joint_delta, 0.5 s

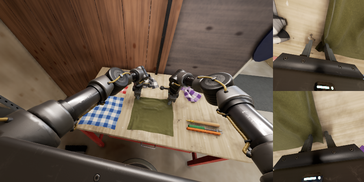R joints 78 1 -128 42 -52 16 51, 641 -158 835, 5 0 -100, 100 1 5, 40. L joints 75 -10 -132 26 -54 24 51, 647 95 835, 5 0 -100, -100 0 -5, 40. Torso joints 848. Base. Camera 125 14 1539, 63 12 -77, 18 -98 0

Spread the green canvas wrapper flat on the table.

R507508508520500486505503 L508506512514494490499500 B500500500
